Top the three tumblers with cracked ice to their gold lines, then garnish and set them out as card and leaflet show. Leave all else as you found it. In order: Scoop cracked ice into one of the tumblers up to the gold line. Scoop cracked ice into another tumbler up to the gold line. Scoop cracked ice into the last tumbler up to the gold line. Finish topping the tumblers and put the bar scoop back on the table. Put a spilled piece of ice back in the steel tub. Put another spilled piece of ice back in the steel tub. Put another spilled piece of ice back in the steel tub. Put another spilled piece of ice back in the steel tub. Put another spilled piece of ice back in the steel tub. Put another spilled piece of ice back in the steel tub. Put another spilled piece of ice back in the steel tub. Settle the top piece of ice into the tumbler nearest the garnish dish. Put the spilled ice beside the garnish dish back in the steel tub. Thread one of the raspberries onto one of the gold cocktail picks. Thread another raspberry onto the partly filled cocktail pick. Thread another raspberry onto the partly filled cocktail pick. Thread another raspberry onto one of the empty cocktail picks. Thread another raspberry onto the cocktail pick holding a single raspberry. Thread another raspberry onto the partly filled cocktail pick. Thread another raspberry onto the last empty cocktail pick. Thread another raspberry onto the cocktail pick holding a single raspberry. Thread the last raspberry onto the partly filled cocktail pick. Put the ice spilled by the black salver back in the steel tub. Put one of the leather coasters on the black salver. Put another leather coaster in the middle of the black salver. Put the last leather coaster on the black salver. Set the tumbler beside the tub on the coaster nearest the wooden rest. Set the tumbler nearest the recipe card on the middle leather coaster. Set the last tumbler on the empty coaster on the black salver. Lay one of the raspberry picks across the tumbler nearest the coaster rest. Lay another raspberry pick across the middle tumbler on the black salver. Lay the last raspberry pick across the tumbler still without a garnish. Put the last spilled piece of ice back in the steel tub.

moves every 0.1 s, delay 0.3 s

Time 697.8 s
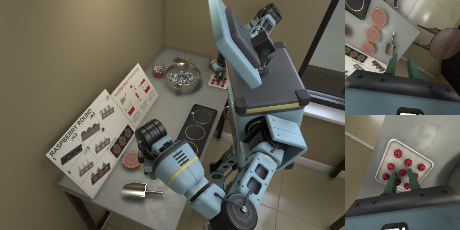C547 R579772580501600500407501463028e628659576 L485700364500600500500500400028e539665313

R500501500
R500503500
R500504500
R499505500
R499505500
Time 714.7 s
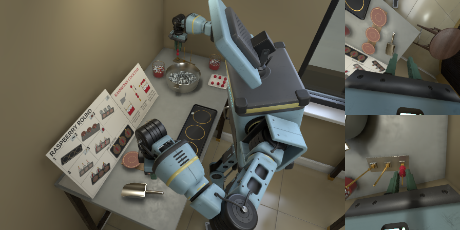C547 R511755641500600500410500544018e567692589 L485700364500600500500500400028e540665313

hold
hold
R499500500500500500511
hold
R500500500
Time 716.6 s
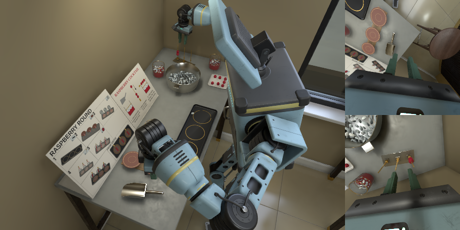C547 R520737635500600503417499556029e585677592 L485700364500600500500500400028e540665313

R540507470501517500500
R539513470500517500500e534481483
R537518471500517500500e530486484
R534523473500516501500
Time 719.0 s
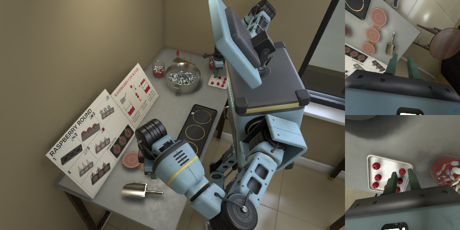C547 R573771592500600499489501599029e620656580 L485700364500600500500500400028e540665313

hold
R500500500500500500497
hold
R500500500500500500497
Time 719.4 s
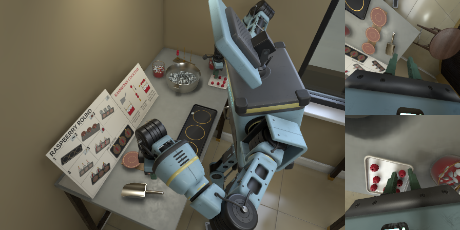C547 R573773592500600500489500599029e619657581 L485700364500600500500500400028e540665313

hold
R500500500500500500497
hold
R500500500500500500497
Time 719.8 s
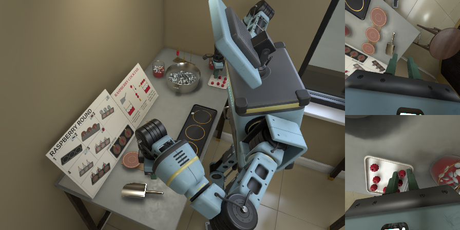C547 R573773592500600500489500599023e619657581 L485700364500600500500500400028e540665313

hold
R500500500500500500497
hold
hold
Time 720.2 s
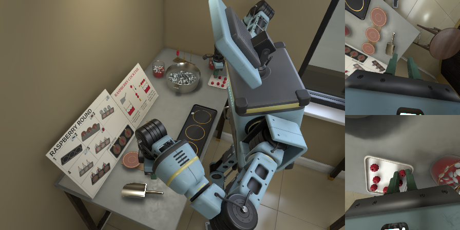C547 R573773592500600500489500599018e619657581 L485700364500600500500500400028e540665313

hold
R500495500
R499489501e507497495
R494481504500498500500e508495494
R486473508500495500500e505493495
R477469514500491500500e500496498
R470468520501489500500e495500502
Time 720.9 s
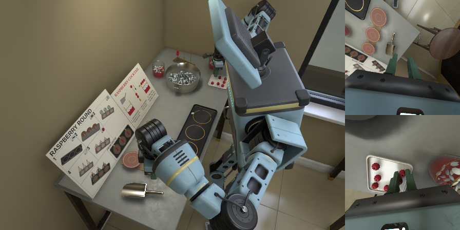C547 R573769592500600500488500599017e620656580 L485700364500600500500500400028e539665313

R466468522501488500500e491504506
R464468523501488500500e488506509
R463470524501488500500e483509511
R463472525501489499500e479511512
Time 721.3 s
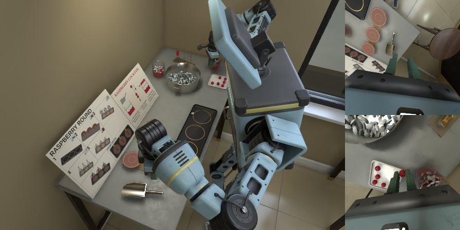C547 R562755599500600502475498597017e621654579 L485700364500600500500500400028e539665313

R462475526500489499500
R462477527500489500500
R462481529500489500500
R461484532500489500500
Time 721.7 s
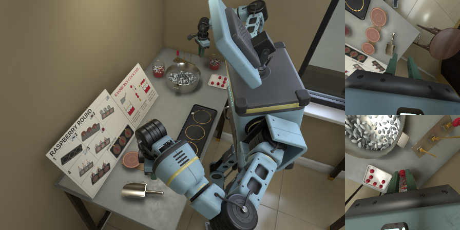C547 R545742610501600503458498591017e614658584 L485700364500600500500500400028e539665313

R461490534500489501500
R462495536500490501500
R466500535500491500500
R470504533500492500500
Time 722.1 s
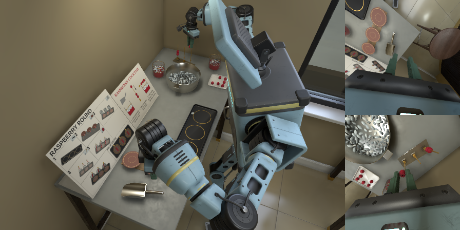C547 R528734623500600502443499582017e599667590 L485700364500600500500500400028e540665313

R477505527500494501500
R485505518501496500500
R492503510502498500500
hold
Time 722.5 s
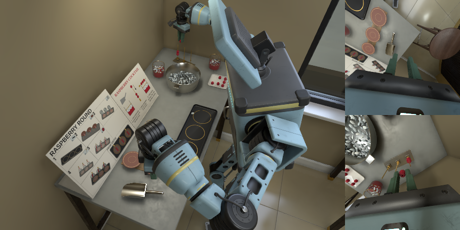C547 R515734636500600500434500575017e578682592 L485700364500600500500500400028e539665313

R500499502501500500500
hold
hold
R500504500
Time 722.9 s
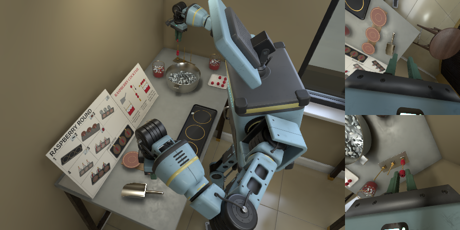C547 R511736641500600500431500573017e568687590 L485700364500600500500500400028e539665313

R500507500
R500510500
R500512500
R500512500
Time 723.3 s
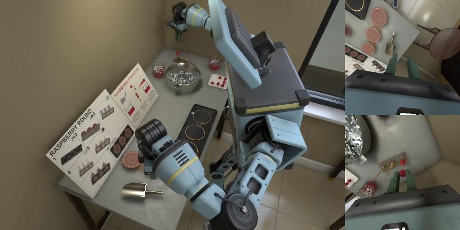C547 R511737641500600500431500573017e568687590 L485700364500600500500500400028e540665313

R500510500
R500512500
R499515500
R499520500
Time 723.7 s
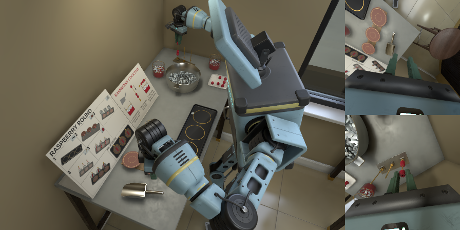C547 R511742641500600500431500572017e569688590 L485700364500600500500500400028e539665313

R500523500
R500518500
R500510500
hold
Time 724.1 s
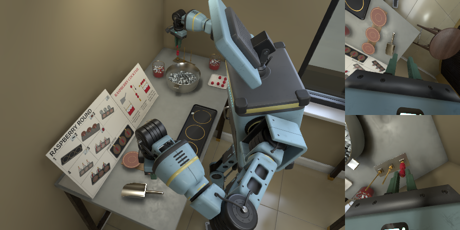C547 R511749641500600500431500572017e568690590 L485700364500600500500500400028e540665313

R500501500
hold
hold
R500500500500500500512
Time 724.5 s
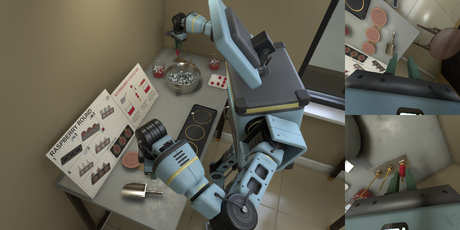C547 R511753641500600500431500572017e568692590 L485700364500600500500500400028e539665313

hold
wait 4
R500492500
R501483500
R504474496
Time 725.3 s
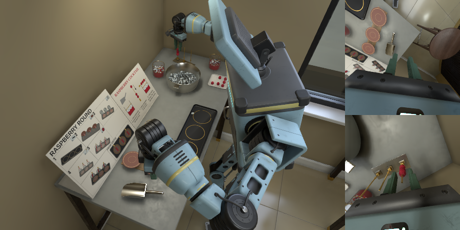C547 R511754641500600500431500572029e568692590 L485700364500600500500500400028e539665313

R508468490
R516470480501501500500
R524476471501502500500
R529484465500502500500e549459498
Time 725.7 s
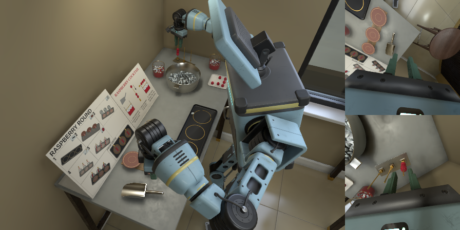C547 R512745640500600500431500572029e570689590 L485700364500600500500500400028e539665313

R531490463500502501500e546463494
R533498462500502501500
R534505463500503500500
R534512464
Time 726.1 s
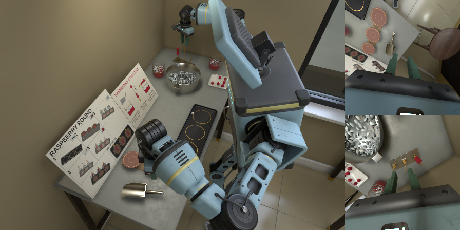C547 R522735627499600503433498574029e588673592 L485700364500600500500500400028e540665313

R533518466499502500500
R532523468499502500500
R530526469499502500500e520490490
R529527469499502500500e516493491
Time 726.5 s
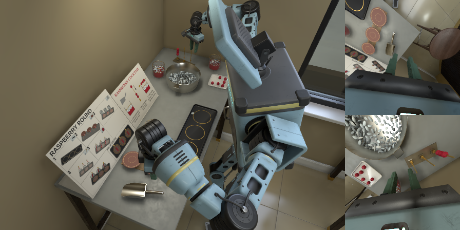C547 R537738611499600504435496576029e605660587 L485700364500600500500500400028e540665313

R529527469499502500500e512493492
R528526467499502499500e509493494
R527523466499503499500
R527519465
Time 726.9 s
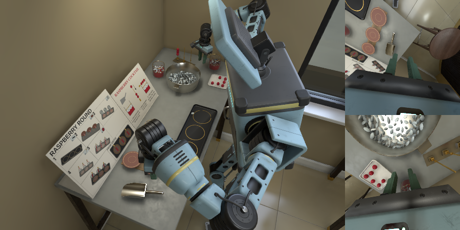C547 R551750597499600503437497578029e614654582 L485700364500600500500500400028e539665313

R524514466499502500500
R518508473
R512504482499501499500
R505502491
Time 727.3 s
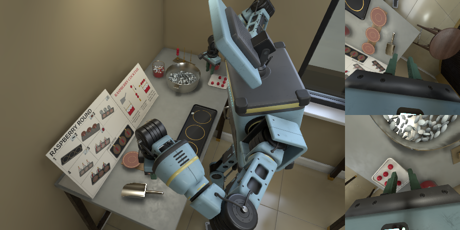C547 R563759582499600501440498580029e618651579 L485700364500600500500500400028e540665313

hold
hold
hold
R500505500
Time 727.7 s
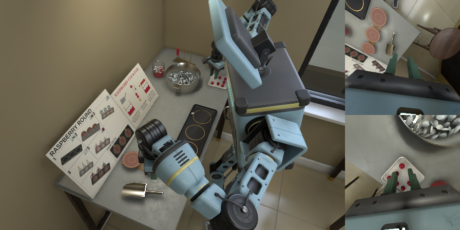C547 R567761575500600501441499581029e619649578 L485700364500600500500500400028e540665313

R500511500e498509505
R500517499
R499520499
R499518499
R500514500
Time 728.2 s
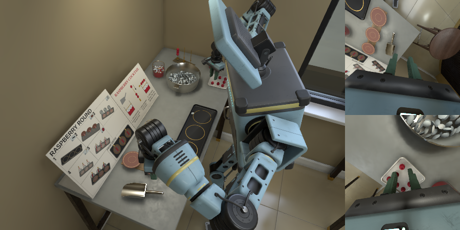C547 R567763575500600500441500581029e618651579 L485700364500600500500500400028e540665313

R500510500
R500507500
hold
R500501500
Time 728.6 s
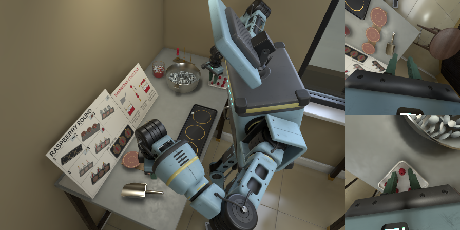C547 R567771575500600500441500581029e614656583 L485700364500600500500500400028e539665313

R500500500500500500497
hold
hold
R500500500500500500497
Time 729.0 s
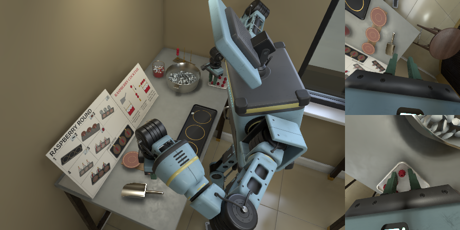C547 R567773575500600500441500581029e613657583 L485700364500600500500500400028e540665313

hold
R500500500500500500497
hold
R500500500500500500497
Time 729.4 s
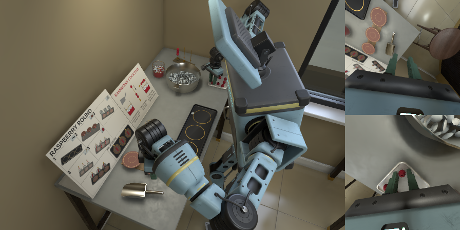C547 R567773575500600500441500581023e613657583 L485700364500600500500500400028e540665313

hold
R500500500500500500497
hold
hold
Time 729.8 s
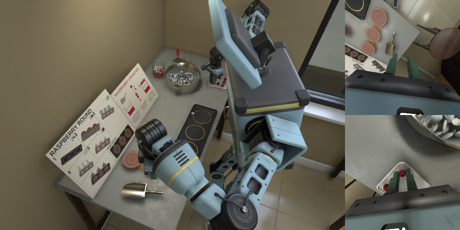C547 R567773575500600500441500581019e613657583 L485700364500600500500500400028e540665313

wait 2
R500496500
R500490501
R497482505500499500500
R493476511
R487472520500499500500e508490493
R482471527499498500500e506495495
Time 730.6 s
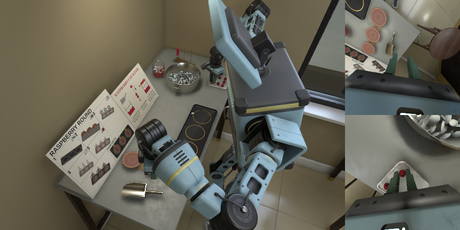C547 R567771575500600500441500581018e614656583 L485700364500600500500500400028e539665313

R478472531499498500500e502499499
R476473533500498500500e498503502
R475473533500498500500
R475474532500497500500
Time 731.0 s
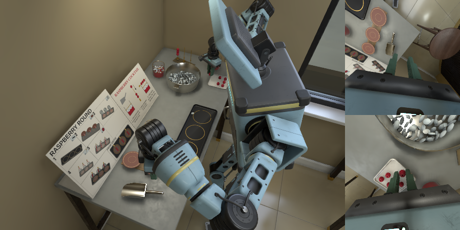C547 R562760582500600501439499580018e617651580 L485700364500600500500500400028e540665313

R474476533
R472478534500498501500
R471480534500497500500
R471482535
